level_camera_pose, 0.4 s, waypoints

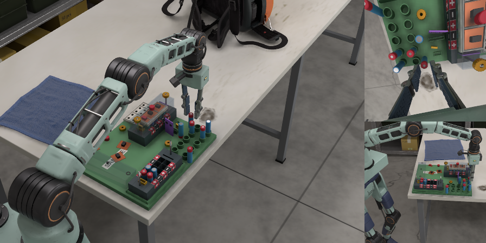R 32 1119 1335, 1 100 -1, -88 1 48, 28. Base. Camera 2066, 0 66 75, 100 0 0
R508780584501600499412501548028 B500500500

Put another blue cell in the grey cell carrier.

R508780584501600500412501548013
